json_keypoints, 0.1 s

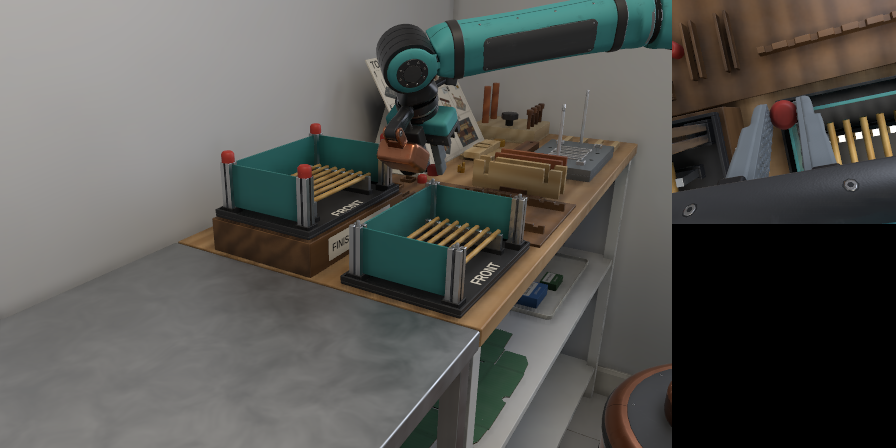R 534 416 130, 9 -48 -87, -98 -19 0, 21. Base. Camera -117 1295 439, 67 -65 -36, -70 -71 -1
{"arm": {"points": [523.7, 473.7, 235.3, 554.4, 420.2, 130.3, 514.4, 412.5, 130.4]}, "base": [0.0, 0.0, 0.000]}

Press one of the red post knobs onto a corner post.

{"arm": {"points": [523.7, 474.5, 228.8, 544.2, 419.0, 123.9, 524.5, 415.2, 124.0]}}
